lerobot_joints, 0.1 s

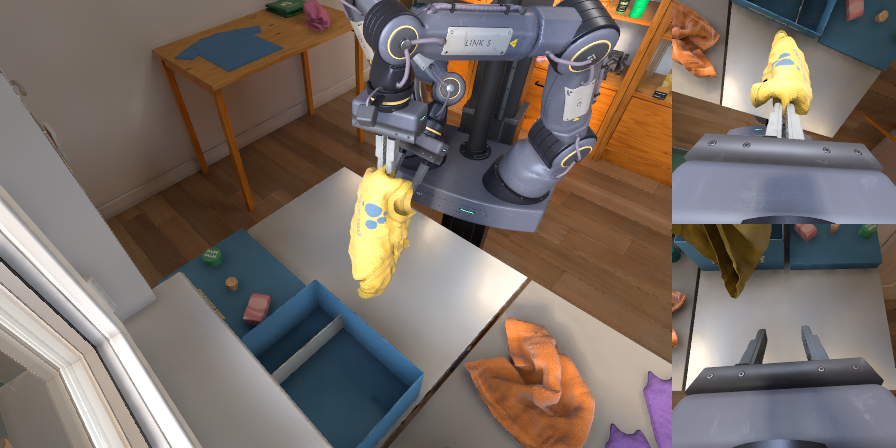R joints -16 18 46 138 -72 66 118, 324 -71 202, 62 -14 -78, -18 -98 4, 50. L joints -36 40 8 53 -20 100 43, 471 -37 372, 1 0 -100, 2 -100 0, 5. Torso joints 505. Base. Camera 977 216 814, -55 -41 -72, -54 84 -6
{"right_j1.pos": -15.7, "right_j2.pos": 18.2, "right_j3.pos": 46.2, "right_j4.pos": 137.5, "right_j5.pos": -72.1, "right_j6.pos": 65.7, "right_j7.pos": 117.6, "right_grip.pos": 45, "left_j1.pos": -36.2, "left_j2.pos": 40.5, "left_j3.pos": 7.8, "left_j4.pos": 53.3, "left_j5.pos": -20.3, "left_j6.pos": 99.5, "left_j7.pos": 42.6, "left_grip.pos": 5, "t1.pos": 505.3, "forward.pos": 0.0, "left.pos": 0.0, "turn_left.pos": 0.0}

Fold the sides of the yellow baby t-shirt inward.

{"right_j1.pos": -20.4, "right_j2.pos": 24.0, "right_j3.pos": 44.3, "right_j4.pos": 137.0, "right_j5.pos": -76.9, "right_j6.pos": 69.7, "right_j7.pos": 126.5, "right_grip.pos": 45, "left_j1.pos": -36.2, "left_j2.pos": 41.6, "left_j3.pos": 6.6, "left_j4.pos": 51.8, "left_j5.pos": -19.9, "left_j6.pos": 99.5, "left_j7.pos": 46.5, "left_grip.pos": 3, "t1.pos": 505.3, "forward.pos": 0.0, "left.pos": 0.0, "turn_left.pos": 0.0}
